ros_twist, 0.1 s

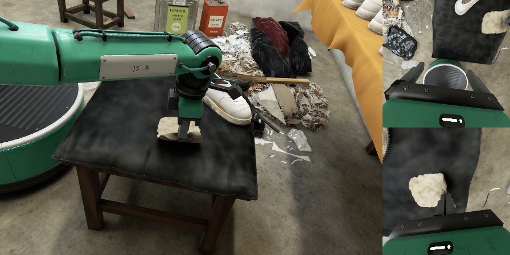R 698 -222 495, -1 1 -100, 24 -97 -1, 2. L 495 80 768, 0 0 -100, 0 -100 0, 110. Camera 732 -707 955, -2 74 -67, 97 17 16

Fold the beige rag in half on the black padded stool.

right_twist: {linear: {x: -0.032, y: 0.143, z: 0.007}, angular: {x: -0.01, y: 0.00, z: -0.05}}
right_gripper: {position: 0.005}
left_twist: {linear: {x: 0.000, y: 0.000, z: 0.000}, angular: {x: 0.00, y: 0.00, z: 0.00}}
left_gripper: {position: 0.110}
